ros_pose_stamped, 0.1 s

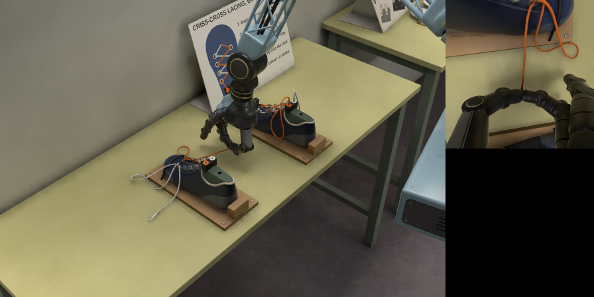R 709 -127 42, 11 11 -99, 92 -38 6, 0, tips 0 -6 157, 30 95 176, 0 12 159, -30 95 176. Base. Camera 60 969 1087, 41 -66 -63, -86 -52 -2
pose: {position: {x: 0.7095, y: -0.1265, z: 0.0421}, orientation: {x: -0.828, y: -0.556, z: -0.076, w: 0.014}}
gripper: {position: 0.0000}
thumb: {thumb_x: 0.0000, thumb_y: -0.0058, thumb_z: 0.1575}
index: {index_x: 0.0303, index_y: 0.0946, index_z: 0.1764}
middle: {middle_x: 0.0000, middle_y: 0.0121, middle_z: 0.1591}
ring: {ring_x: -0.0303, ring_y: 0.0948, ring_z: 0.1765}
base: {forward: 0.0000, left: 0.0000, turn_left: 0.000}

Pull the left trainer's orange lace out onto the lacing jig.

pose: {position: {x: 0.6988, y: -0.1429, z: 0.0357}, orientation: {x: -0.844, y: -0.532, z: -0.049, w: -0.047}}
gripper: {position: 0.0002}
thumb: {thumb_x: 0.0000, thumb_y: 0.0097, thumb_z: 0.1458}
index: {index_x: 0.0303, index_y: 0.0941, index_z: 0.1759}
middle: {middle_x: 0.0000, middle_y: -0.0119, middle_z: 0.1431}
ring: {ring_x: -0.0303, ring_y: 0.0942, ring_z: 0.1768}
